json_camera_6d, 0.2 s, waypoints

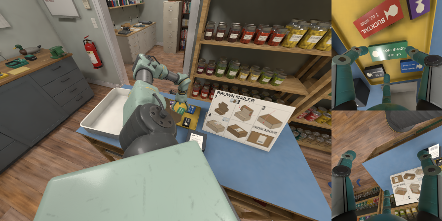R 421 185 200, 0 68 73, -26 -71 66, 142, tips 0 -82 147, 71 41 147, -71 41 147. L 111 -20 867, 0 68 73, 11 -73 68, 94, tips 0 55 147, 47 -27 147, -47 -27 147. Base. Head 75 47. Camera 699, 0 -68 -73
{"right": {"position": [0.421, 0.185, 0.200], "rotation": [-0.965, 0.193, -0.179, -0.263, -0.707, 0.657], "gripper": 0.142, "thumb": [0.000, -0.082, 0.147], "index": [0.071, 0.041, 0.147], "middle": [-0.071, 0.041, 0.147]}, "left": {"position": [0.111, -0.020, 0.867], "rotation": [-0.994, -0.077, 0.071, 0.105, -0.725, 0.681], "gripper": 0.094, "thumb": [0.000, 0.055, 0.147], "index": [0.047, -0.027, 0.147], "middle": [-0.047, -0.027, 0.147]}, "base": [0.000, 0.000, 0.000], "head": [1.301, 0.820]}

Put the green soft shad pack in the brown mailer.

{"right": {"position": [0.422, 0.185, 0.200], "rotation": [-0.965, 0.194, -0.178, -0.263, -0.707, 0.656], "gripper": 0.142, "thumb": [0.000, -0.082, 0.147], "index": [0.071, 0.041, 0.147], "middle": [-0.071, 0.041, 0.147]}, "left": {"position": [0.105, -0.018, 0.887], "rotation": [-0.999, 0.030, -0.030, -0.043, -0.733, 0.679], "gripper": 0.094, "thumb": [0.000, 0.055, 0.147], "index": [0.048, -0.027, 0.147], "middle": [-0.048, -0.027, 0.147]}, "base": [0.000, 0.000, -0.001], "head": [1.300, 0.820]}
